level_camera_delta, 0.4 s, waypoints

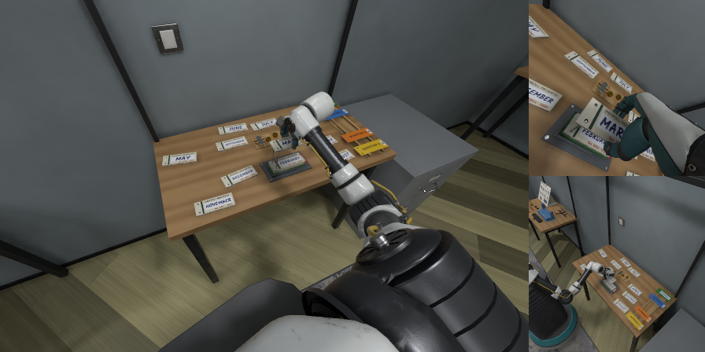R 101 522 608, 3 100 1, -39 0 92, 52, tips 15 13 124, 24 80 125, 6 80 125, -10 43 56, -22 42 51. Base. Head -34 49. Camera 662, 1 77 64, 100 -1 0

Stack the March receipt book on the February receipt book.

R501548501501500500486t501511499i499494499m500495499r500499501l501500501 B500500500 E500500
